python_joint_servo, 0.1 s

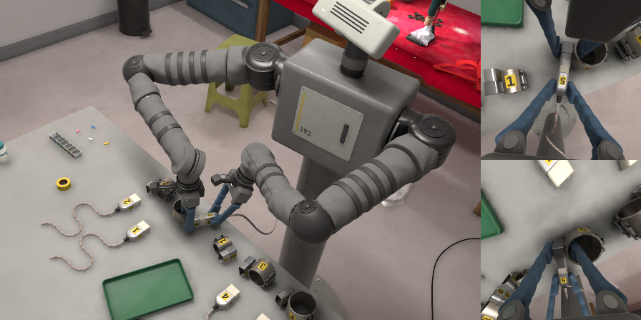R joints 71 62 -99 131 -141 92 81, 353 -256 809, 0 -1 -100, -59 -80 1, 30. L joints 79 -14 -115 112 -164 92 72, 287 -200 812, 36 -27 -89, -61 -79 -1, 21. Camera 1060 340 1956, -62 -38 -69, -59 80 8
right.servo_j([1.244, 1.084, -1.731, 2.279, -2.468, 1.607, 1.415])
right.gripper.move(0.030)
left.servo_j([1.384, -0.238, -2.010, 1.956, -2.859, 1.604, 1.265])
left.gripper.move(0.021)

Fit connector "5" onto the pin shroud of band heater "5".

right.servo_j([1.240, 1.082, -1.733, 2.287, -2.468, 1.606, 1.417])
right.gripper.move(0.000)
left.servo_j([1.409, -0.274, -2.033, 1.925, -2.865, 1.596, 1.357])
left.gripper.move(0.000)
